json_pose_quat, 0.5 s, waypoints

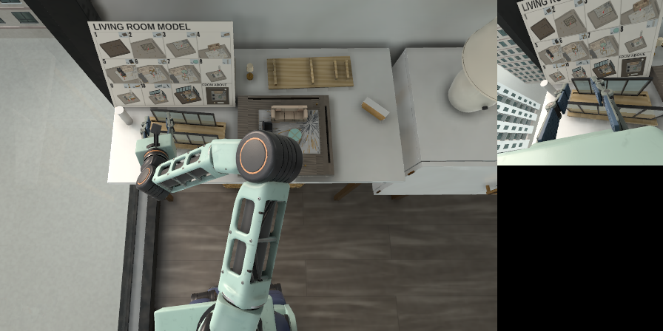R 619 160 158, 82 7 -57, 9 -100 0, 50. Base. Camera 172 -62 1172, 27 -3 -96, -12 -99 0
{"arm": {"position": [0.619, 0.160, 0.158], "rotation": [0.019, -0.885, -0.040, -0.463], "gripper": 0.050}, "base": [0.000, 0.000, 0.000]}

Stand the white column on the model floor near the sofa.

{"arm": {"position": [0.663, 0.284, 0.129], "rotation": [0.031, -0.881, -0.066, -0.468]}}
